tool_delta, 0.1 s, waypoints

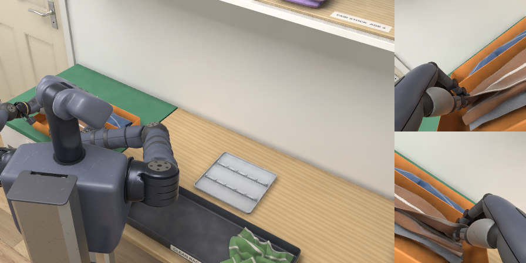R -348 1128 1358, 11 86 50, 40 -50 77, 0, tips 14 45 125, 20 55 127, 3 49 126, -12 47 122, -28 49 110. L -560 1127 1498, 30 85 44, -48 53 -70, 0, tips 16 -47 125, 23 -55 127, 3 -45 124, -12 -47 122, -28 -49 109. Camera 1183, 3 62 78, 100 -5 0

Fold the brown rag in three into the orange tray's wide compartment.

R500495498500500500500t506536482i499478491m502490494r500500500l500501499 L499502498499500500501t503467483i496524489m502506496l500500500
